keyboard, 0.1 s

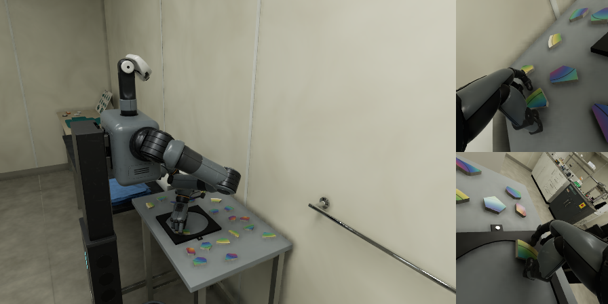R -183 839 1192, -2 100 1, -21 0 -98, 14, tips 18 25 109, 26 66 110, 6 45 64, -14 43 57. L -219 847 1590, 0 100 0, -91 0 -42, 28, tips 17 -16 108, 27 -77 109, 6 -44 75, -13 -40 66. Base. Camera 854, 1 34 94, 100 -4 0

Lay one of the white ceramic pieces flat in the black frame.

R> f1 s1 q1 x14
